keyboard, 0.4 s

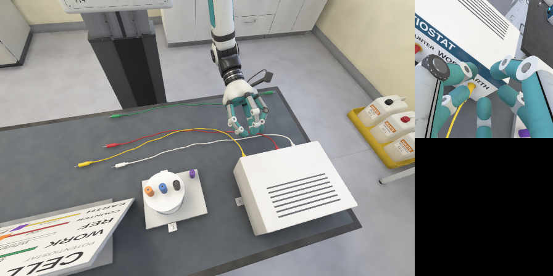R 157 455 301, 32 38 -87, -93 27 -22, 34, tips 0 -25 147, 24 -8 147, 15 20 147, -14 20 146, -24 -8 147. Base. Camera 1444, 6 86 51, 100 -6 0

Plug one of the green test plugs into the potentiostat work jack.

> d36 r6 w71 i9 q21 j6 x1
